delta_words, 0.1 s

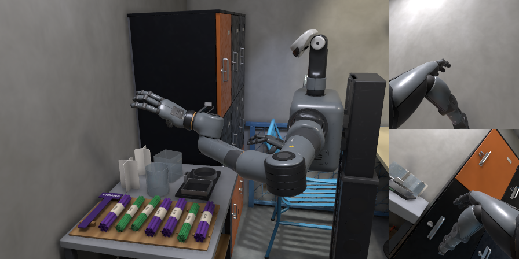R 285 600 1512, -75 62 24, -59 -78 20, 96, tips 17 -13 122, 29 106 123, 6 107 125, -18 107 121. L -157 281 1107, -75 30 59, 58 72 38, 96, tips 17 36 106, 32 -130 106, 6 -131 108, -21 -131 104. Base. Camera 663, -1 30 95, 100 4 0

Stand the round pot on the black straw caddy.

R right 1t500500500 L left 3 down 2 near 4 tipaway 2 ccw 1 tipright 1t500501499i500500500m500500500r500500500 B500500500
